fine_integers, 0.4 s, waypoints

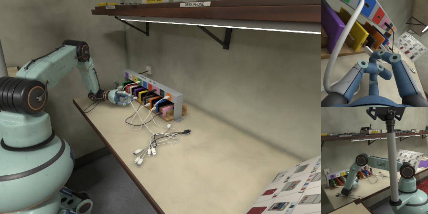R 501 194 54, 63 -78 -2, -77 -63 10, 11, tips 0 29 103, 6 -2 142, -5 -2 141. Base. Camera 1 -731 536, 55 69 -46, 79 -62 1
50062,19424,5404,17229,-7219,16065,1078,0,2887,10257,554,-171,14157,-527,-158,14143,0,0,0

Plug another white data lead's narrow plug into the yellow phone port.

51170,19525,5395,17328,-7037,16019,1146,0,2958,10252,-558,-322,13542,562,-308,13537,-18,-2,0
